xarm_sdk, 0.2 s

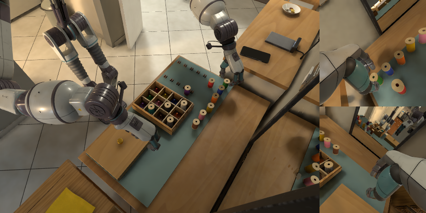R 796 -295 182, -1 0 -100, 98 17 -1, 42, tips 21 27 153, 30 89 154, 6 89 154. L 897 256 82, -1 0 -100, -97 26 1, 41, tips 21 -27 153, 30 -89 154, 6 -89 154. Camera 1025 -485 899, -32 41 -85, 79 61 -1
right.set_servo_cartesian([796.0, -294.8, 182.2, -179.3, -0.2, 99.9])
right.set_gripper_position(300)
right.move_thumb(21.4, 26.8, 153.3)
right.move_index(29.7, 88.9, 154.4)
right.move_middle(6.0, 89.5, 154.4)
left.set_servo_cartesian([897.1, 256.0, 82.3, 179.6, -0.3, -104.9])
left.set_gripper_position(296)
left.move_thumb(20.9, -27.0, 153.1)
left.move_index(29.7, -88.8, 154.5)
left.move_middle(6.2, -89.0, 154.1)

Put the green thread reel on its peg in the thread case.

right.set_servo_cartesian([796.3, -294.6, 182.1, -179.3, -0.2, 100.0])
right.set_gripper_position(302)
right.move_thumb(21.6, 27.2, 153.2)
right.move_index(29.7, 89.0, 154.4)
right.move_middle(6.0, 89.7, 154.4)
left.set_servo_cartesian([897.9, 256.8, 70.3, 179.6, -0.1, -104.9])
left.set_gripper_position(295)
left.move_thumb(21.1, -27.3, 153.1)
left.move_middle(6.2, -89.1, 154.0)
